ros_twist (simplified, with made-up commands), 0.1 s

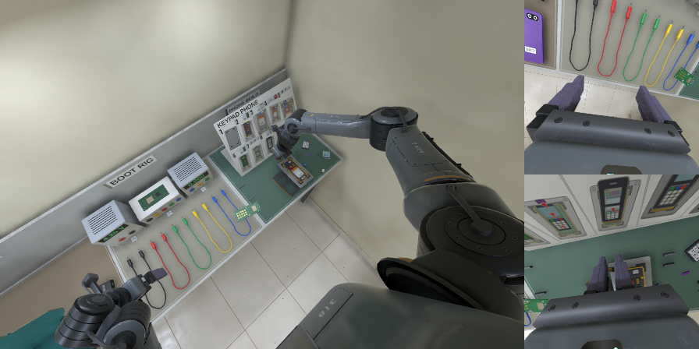R 517 -398 66, 19 0 -98, -2 -100 -1, 16. L 370 269 227, 12 -10 -99, 9 -99 11, 94. Base. Head -40 66. Camera 206 -38 891, 31 -26 -91, -64 -77 0

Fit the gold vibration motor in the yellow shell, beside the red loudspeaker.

right_twist: {linear: {x: -0.029, y: -0.018, z: 0.008}, angular: {x: 0.03, y: 0.00, z: 0.73}}
right_gripper: {position: 0.014}
left_twist: {linear: {x: 0.000, y: 0.000, z: 0.000}, angular: {x: 0.00, y: 0.00, z: 0.00}}
left_gripper: {position: 0.094}
cmd_vel: {linear: {x: 0.000, y: 0.000}, angular: {z: 0.00}}
head: {pan: 0.00, tilt: 0.00}
